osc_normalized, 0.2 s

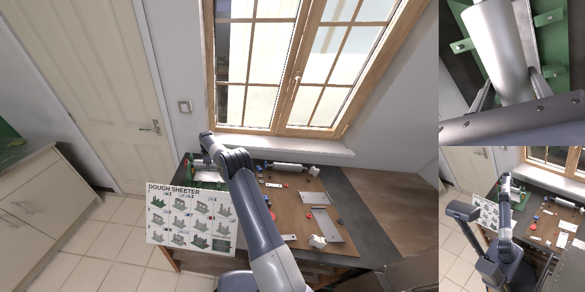R 674 296 139, 13 1 -99, -99 -5 -13, 56. Base. Camera 29 164 798, 78 8 -62, 10 -99 0

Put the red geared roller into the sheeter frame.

[0.001, -0.001, -0.150, 0.000, 0.000, 0.000, 0.18, 0.000, 0.000, 0.000]
